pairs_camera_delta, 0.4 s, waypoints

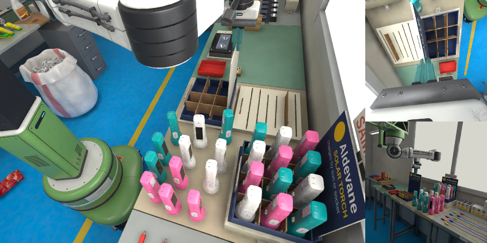R 171 -242 625, 12 60 79, -95 -17 28, 2. Base. Camera 630, -11 -62 -78

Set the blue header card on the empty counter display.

position x=+2 y=+4 z=+0 grip=+1 | base forward=+0 left=+0 turn_left=+0.0
